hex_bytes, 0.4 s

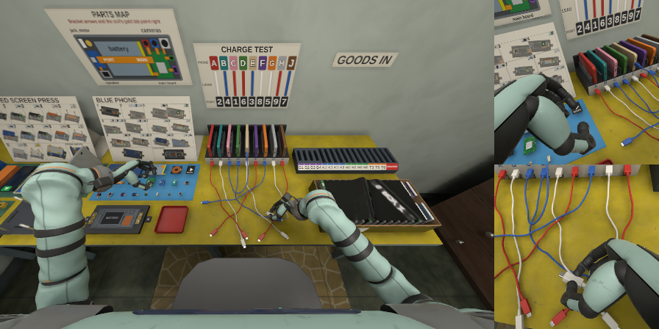R 79 571 219, -71 65 -27, 19 54 82, 2, tips 15 28 91, 15 49 92, 5 38 53. L -285 430 280, 57 82 3, 5 0 -100, 14, tips 14 -21 91, 14 -58 91, 6 -37 62. Base. Head 0 49. Camera 1442, 0 79 62, 100 0 0

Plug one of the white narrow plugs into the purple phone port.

81F8C05E5860A0AAE0FFF7E37888547DE86D8548008007F4805804800800800800D1C800800800800800800800800800800800800800800
